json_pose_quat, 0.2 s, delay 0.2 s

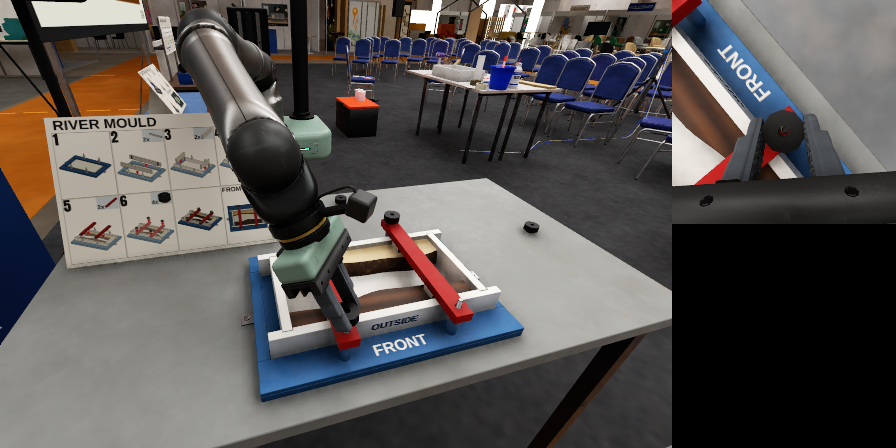R 802 46 115, 26 37 -89, 82 -57 0, 31. Base. Camera 1080 -55 437, -81 24 -53, 27 96 3
{"arm": {"position": [0.802, 0.046, 0.115], "rotation": [0.106, -0.863, -0.449, -0.206], "gripper": 0.031}, "base": [0.000, 0.000, 0.000]}

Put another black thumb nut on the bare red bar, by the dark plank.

{"arm": {"position": [0.803, 0.046, 0.108], "gripper": 0.021}}
